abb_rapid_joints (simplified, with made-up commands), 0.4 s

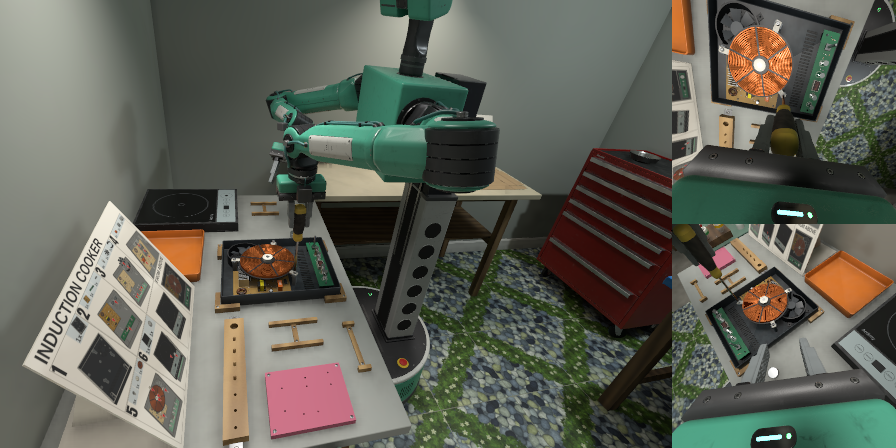R joints 68 38 -86 136 42 -60 42, 427 16 198, 34 61 -71, 87 -49 0, 45. L joints 116 65 -123 133 92 -76 -23, 411 288 211, -1 0 -100, -100 -4 1, 29. Torso joints 682. Base. Camera 561 1035 661, -27 -82 -50, -96 24 12
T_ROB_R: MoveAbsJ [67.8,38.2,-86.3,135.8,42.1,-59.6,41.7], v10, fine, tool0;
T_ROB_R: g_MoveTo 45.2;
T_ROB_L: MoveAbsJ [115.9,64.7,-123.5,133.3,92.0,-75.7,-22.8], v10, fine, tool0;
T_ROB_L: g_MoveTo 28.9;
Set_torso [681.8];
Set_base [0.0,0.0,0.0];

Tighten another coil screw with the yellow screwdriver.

T_ROB_R: MoveAbsJ [67.9,38.2,-86.3,135.9,42.3,-59.6,41.7], v10, fine, tool0;
T_ROB_L: MoveAbsJ [116.9,65.1,-124.4,133.8,91.8,-74.8,32.3], v10, fine, tool0;
T_ROB_L: g_MoveTo 0.5;
Set_torso [680.8];
Set_base [0.1,-0.1,0.0];
